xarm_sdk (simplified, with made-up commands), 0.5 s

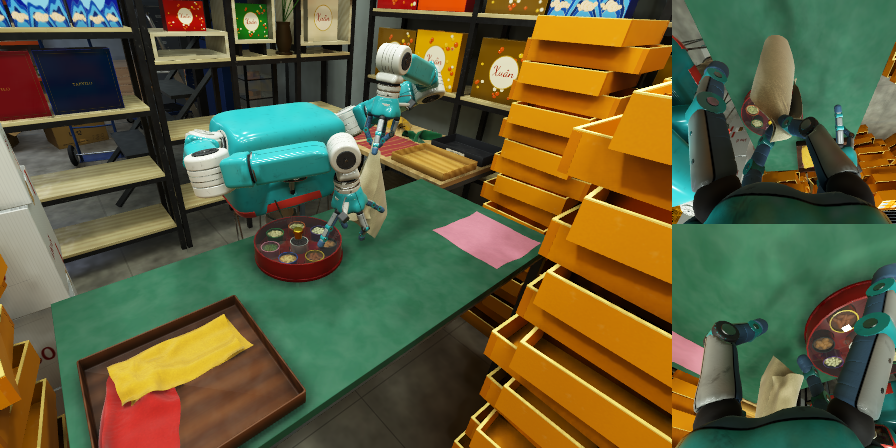R 521 -69 171, 0 20 -98, -100 0 0, 51, tips 0 -32 123, 96 0 109, 0 32 124, -96 0 109. L 400 104 327, 0 -10 -100, 77 64 -7, 0, tips 0 0 122, 75 0 122, 0 -13 122, -75 0 122. Base. Camera 1097 -560 648, -68 52 -52, 59 81 4
right.set_servo_cartesian([520.7, -69.2, 170.7, 179.8, 11.3, -89.9])
right.set_gripper_position(342)
right.move_thumb(0.0, -32.2, 123.4)
right.move_index(95.8, 0.0, 108.7)
right.move_middle(0.0, 31.9, 123.6)
right.move_ring(-95.8, 0.0, 108.7)
left.set_servo_cartesian([400.5, 104.2, 326.6, -176.2, 4.2, 130.0])
left.set_gripper_position(0)
left.move_thumb(0.0, -0.2, 121.8)
left.move_index(75.5, 0.0, 121.6)
left.move_middle(0.0, -12.7, 121.6)
left.move_ring(-74.9, 0.0, 122.3)
base.move(0.0, 0.0, 0.0)

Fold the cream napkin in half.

right.set_gripper_position(340)
right.move_thumb(0.0, -32.0, 123.4)
right.move_index(95.6, 0.0, 109.0)
right.move_middle(0.0, 32.2, 123.6)
right.move_ring(-96.1, 0.0, 108.4)
left.move_thumb(0.0, -23.3, 101.9)
left.move_index(76.1, 0.0, 121.4)
left.move_middle(0.0, 21.2, 94.1)
left.move_ring(-74.8, 0.0, 122.3)
base.move(0.2, 0.0, 0.0)
